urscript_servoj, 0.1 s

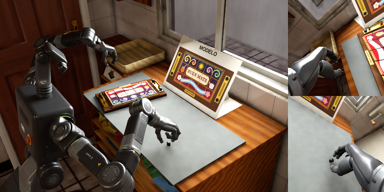R joints 132 87 -101 129 -109 86 -121, 429 -383 929, 0 0 -100, 95 -32 0, 31, tips 15 24 124, 24 70 125, 6 70 125, -10 40 66, -21 39 59. L joints 130 58 -91 112 80 -88 61, 515 256 1016, 1 0 -100, -99 -13 -1, 29, tips 15 -25 124, 23 -69 125, 6 -69 126, -10 -40 66, -21 -40 59. Torso joints 162. Base. Camera -168 -1196 1811, 44 71 -54, 83 -56 -7
servoj([2.3055, 1.5200, -1.7639, 2.2522, -1.8959, 1.4977, -2.1032]) # right
rq_move(173) # right
set_thumb([0.015, 0.024, 0.124]) # right
set_index([0.024, 0.070, 0.125]) # right
set_middle([0.006, 0.070, 0.125]) # right
set_ring([-0.010, 0.040, 0.066]) # right
set_little([-0.021, 0.039, 0.059]) # right
servoj([2.2643, 1.0112, -1.5849, 1.9516, 1.3947, -1.5321, 1.0592]) # left
rq_move(178) # left
set_thumb([0.015, -0.025, 0.124]) # left
set_index([0.023, -0.069, 0.125]) # left
set_middle([0.006, -0.069, 0.126]) # left
set_ring([-0.010, -0.040, 0.066]) # left
set_little([-0.021, -0.040, 0.059]) # left
set_torso([0.162])
set_base([0.000, 0.000, 0.0000])

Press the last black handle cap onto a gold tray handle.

servoj([2.3060, 1.5185, -1.7636, 2.2514, -1.8960, 1.4988, -2.1030]) # right
rq_move(172) # right
servoj([2.3195, 1.1668, -1.5498, 2.0396, 1.4338, -1.6399, 1.0489]) # left
set_thumb([0.014, -0.025, 0.124]) # left
set_middle([0.007, -0.069, 0.126]) # left
set_base([0.000, 0.000, -0.0001])
